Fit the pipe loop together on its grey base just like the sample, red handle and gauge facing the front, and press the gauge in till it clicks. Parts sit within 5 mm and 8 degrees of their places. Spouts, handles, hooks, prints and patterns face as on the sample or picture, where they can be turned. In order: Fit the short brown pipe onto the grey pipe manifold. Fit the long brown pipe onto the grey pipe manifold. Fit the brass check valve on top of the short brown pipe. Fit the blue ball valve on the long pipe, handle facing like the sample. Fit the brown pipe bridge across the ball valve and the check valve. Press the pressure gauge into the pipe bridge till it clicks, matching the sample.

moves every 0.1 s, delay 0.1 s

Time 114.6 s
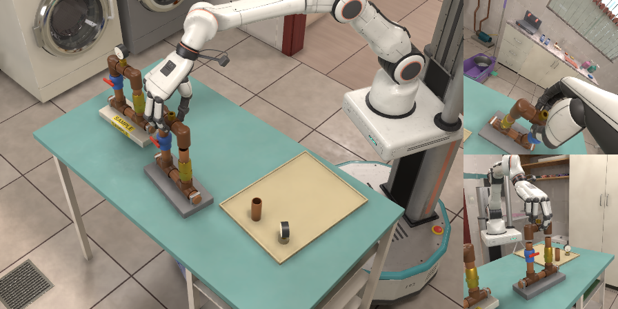C546 R456778558501600499421500439033t521540675i533594677m509594677r485561579l469560573e578717614

R500509500
R501508500500501500500
R501509501
R501508501
R501509501
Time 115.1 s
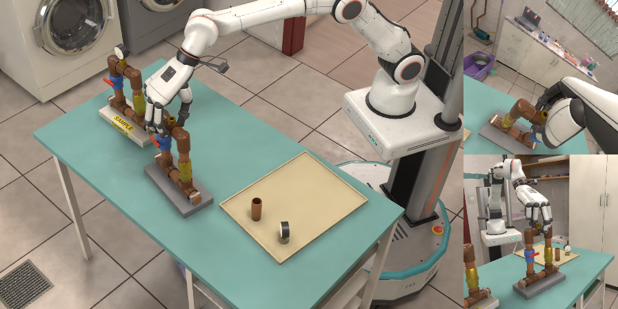C546 R456783558501600500419501441033t521540675i533594677m509594677r485561579l469560573e578717613

R501510501
R501509501
R501509501
R501509501
R501511501
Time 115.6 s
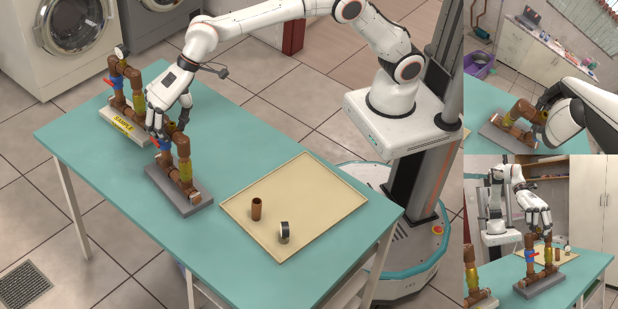C546 R456788558501600500419501441032t521540675i533594677m509594677r485561579l469560573e578717614

R501511501
R501511501t503528491
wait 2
R502506501t502515497i499493499m500493498
R502502501t499500500i500499500m500499500
R501500500t500499500i500501500m500501500
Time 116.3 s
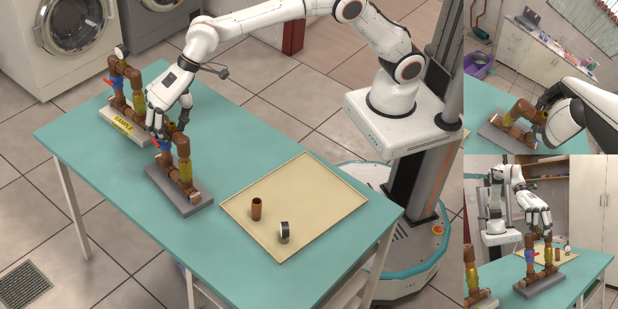C546 R456788558500600500419500441033t521540675i533594677m509594677r485561579l469560573e578717614

R501499500t500499500i500502500m500501500
R502494501t500499500i500502500m500502500
R502488501t500498500i500503500m500503500
R501478501
R502470500t500497500m500502500r500499502l500499502
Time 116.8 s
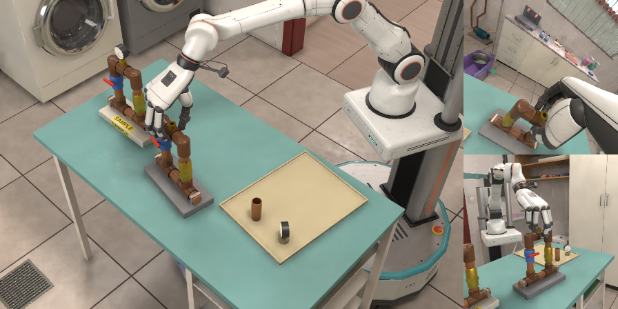C546 R456786558501600500419501441039t521537676i533597678m509597678r485561579l469560573e578717614

R507462497500502500500m500502500r501495505l501497507
R515458491500503500500t501498500i500501500r500499507l501498505
R527471483500505500500r500499505l502497505
R538492476500508500500t501498501r500502506l501498504
R542511473501509500500r500501505l501498504
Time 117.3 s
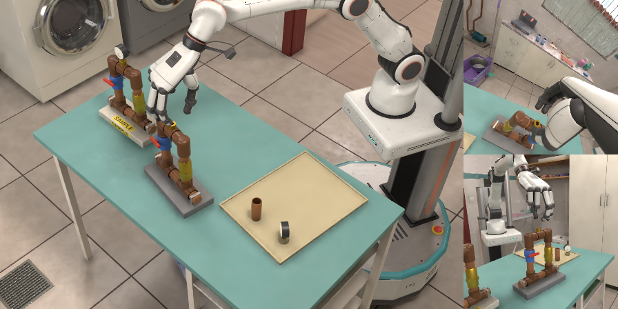C546 R462768554501600500416500445044t521534676i533599678m509600678r486559586l469557579e583713613

R542521474501508500500r500500503
R540526475500508500500r500499502l501500502
R539526476500508500500r500499502
R541526475500508499500r500499502l500501502
R540526475500508499500r500499502
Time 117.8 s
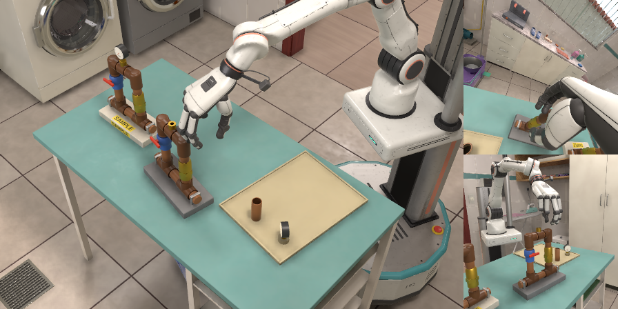C546 R484779539500600500409500460046t521532677i533600678m509600678r486558591l470555583e600703611

R539526476500509500500
R539526476500509500500
R539526476500508499500i500501501
R540527475500508499500
R539526476500509499500
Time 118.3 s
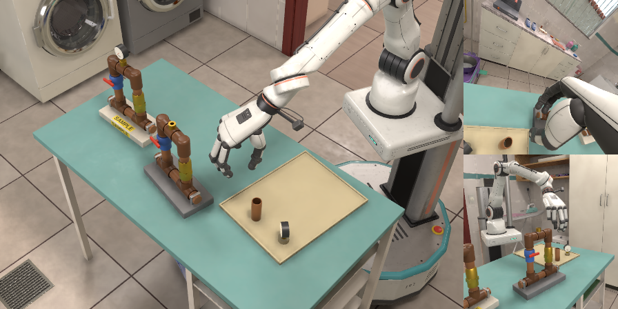C546 R505794525500600500403500475046t521532677i533600678m509600678r486557593l469555585e608701607

R539526476500509499500
R539527477500508500500
R538528477500507500500
R535529479500506499500
R528529483500504499500
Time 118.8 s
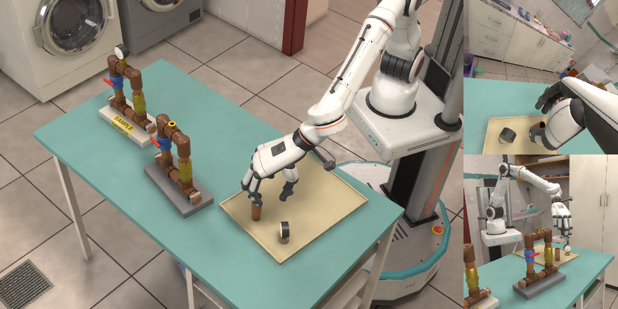C546 R526809510499600500400499490047t522532677i533601678m509600678r486557593l469555585e612704598

R518525490
R510518495
R503508500
R501502501
R500499501
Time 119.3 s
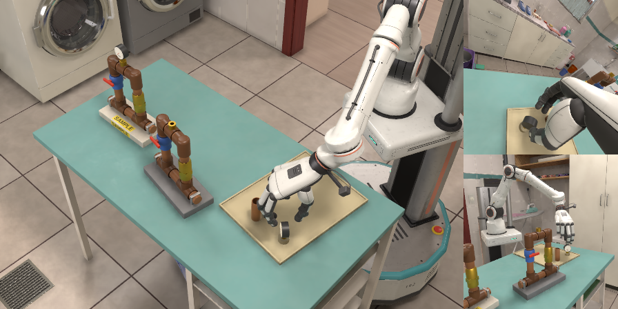C546 R535821505500600500400500494047t522532677i533601678m509600678r486557593l469555585e612707591

hold
R500498501500500500500
hold
R500503502t500502499i500498499
R500511502t500508499i500495499m500498500r500500499l501500498
R500518501500499500500t500502500i500497500r500500501l501500500
R501521501t500504500i500498500m500498500r500499500l501500500
